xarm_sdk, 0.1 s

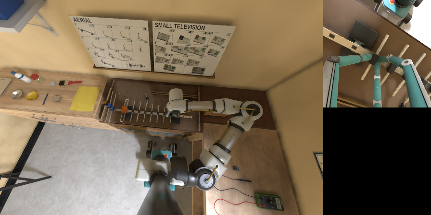R 435 -37 74, -8 6 -100, 0 100 6, 5, tips 0 -20 197, 3 2 199, -2 2 199. Base. Camera 162 -1 934, 36 4 -93, 10 -99 0
arm.set_servo_cartesian([435.4, -37.3, 74.0, 176.8, -4.5, -179.9])
arm.set_gripper_position(25)
arm.move_thumb(0.0, -19.9, 196.6)
arm.move_index(3.3, 2.0, 199.4)
arm.move_middle(-2.4, 2.1, 198.5)
base.move(0.0, 0.0, 0.0)

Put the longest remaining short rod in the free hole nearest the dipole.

arm.set_servo_cartesian([435.4, -37.1, 77.8, 176.8, -4.3, -179.9])
arm.set_gripper_position(294)
arm.move_thumb(0.0, -4.3, 187.2)
arm.move_index(-21.6, -12.4, 178.2)
arm.move_middle(21.2, -12.4, 178.5)
base.move(0.1, 0.0, 0.0)
